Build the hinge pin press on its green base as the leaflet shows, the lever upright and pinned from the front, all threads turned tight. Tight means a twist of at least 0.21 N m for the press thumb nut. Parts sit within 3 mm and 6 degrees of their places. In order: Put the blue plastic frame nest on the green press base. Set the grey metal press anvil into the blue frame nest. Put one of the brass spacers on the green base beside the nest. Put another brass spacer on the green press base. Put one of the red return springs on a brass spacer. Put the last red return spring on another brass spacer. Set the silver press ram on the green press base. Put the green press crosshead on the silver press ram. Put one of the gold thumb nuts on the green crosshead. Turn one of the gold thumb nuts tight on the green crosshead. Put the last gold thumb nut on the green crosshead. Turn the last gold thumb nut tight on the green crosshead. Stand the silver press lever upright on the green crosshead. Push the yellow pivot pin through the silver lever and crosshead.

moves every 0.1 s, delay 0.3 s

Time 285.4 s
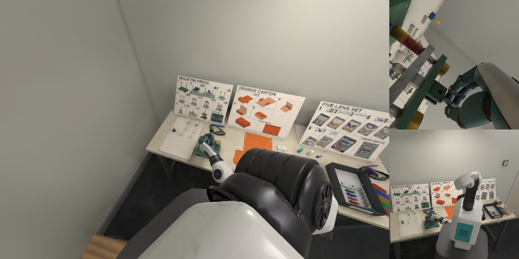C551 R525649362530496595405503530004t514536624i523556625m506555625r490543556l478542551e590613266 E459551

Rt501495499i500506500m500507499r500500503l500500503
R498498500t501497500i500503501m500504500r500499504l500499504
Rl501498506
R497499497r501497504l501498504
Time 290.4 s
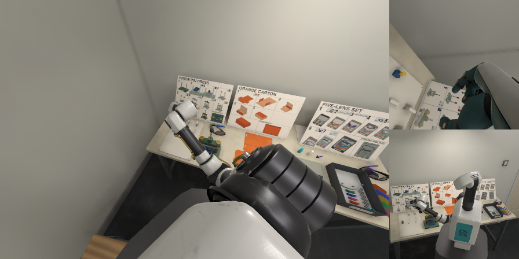C551 R481632390523582552411496546028t515517624i515576626m506544574r490540566l478539560e532629295 E459551

R484541515484503509500i500496500
R486545515484503510500t499503500
R486544514484502510500t500502500i500496499
R488539512486502508500t501508499i501490498m500500498r500500498l501500498
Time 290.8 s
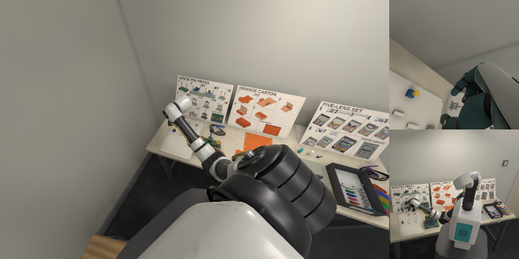C551 R472647397515595529414498550020t516522624i516570626m506544574r490540566l478539560e526624306 E459551

R490531510489502506500t500501500i500498500m500499500r500500499l501500500
R494521506493502505500i499504501m500500501r500500501
R497513503496501503500t499498501r500500501l500500501
R499505500
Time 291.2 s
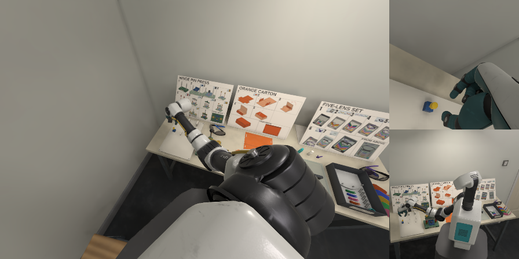C551 R466665402504600506416500554011t516527624i516563624m506544573r490540565l479539559e521617315 E459551

R500500499
R500499499500500500500
hold
hold
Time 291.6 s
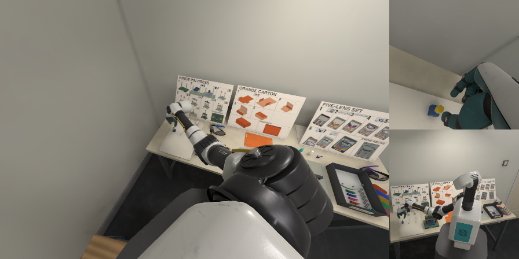C551 R465671404500600500416500555016t515525625i515568626m506544575r490540566l479539560e517613319 E459551

R501504497503500501500
R502510495505500502500
R502514495505500502500
R501514497503500502500
